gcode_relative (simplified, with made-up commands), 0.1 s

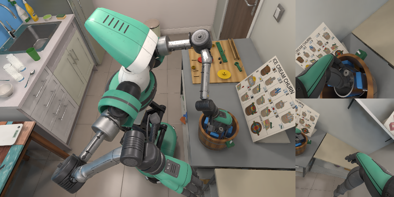R 348 -414 430, 0 0 -100, 100 -1 0, 96, tips 15 -12 123, 21 106 124, 4 106 125, -13 107 122, -28 104 102. L 499 -59 143, 1 0 -100, -97 -25 -1, 8, tips 16 -31 124, 15 -63 126, 7 -45 63, -10 -43 56, -22 -42 51. Base. Camera 368 -540 1004, -29 53 -80, 94 32 -13

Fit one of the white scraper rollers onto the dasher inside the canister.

T2 G91 G1 X0.0 Y0.0 Z0.0 A0.0 B0.0 C0.0 S9.1
